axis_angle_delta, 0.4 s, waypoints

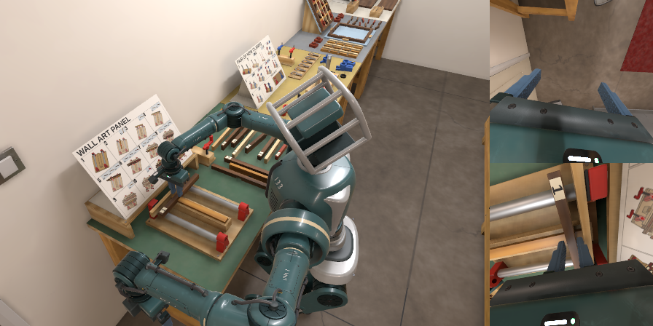R 524 -46 104, 0 0 -100, 97 -25 0, 22. L 370 448 230, 0 -1 -100, -90 43 0, 110. Base. Camera 69 730 1059, 17 -71 -68, -97 -23 1

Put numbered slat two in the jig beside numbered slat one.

right position: -2.6 -7.2 3.0; rotation: 0.55 -0.81 -0.23 0.3; gripper: 3.2
left position: -0.1 -0.1 0.1
base: 0.0 0.0 0.0
